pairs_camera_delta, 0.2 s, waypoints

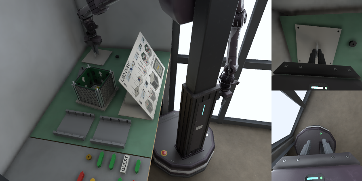R 581 70 1443, 8 69 72, 38 64 -67, 40. L -281 -276 1483, 8 69 72, 94 19 -29, 8. Base. Camera 1724, -8 -69 -72

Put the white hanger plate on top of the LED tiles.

R: position x=+0 y=+0 z=+0 rotation rx=+0.1 ry=+0.0 rz=+0.0 | L: position x=-1 y=-10 z=-24 rotation rx=+0.2 ry=-0.1 rz=+0.0 grip=-8 | base forward=+0 left=+0 turn_left=+0.0
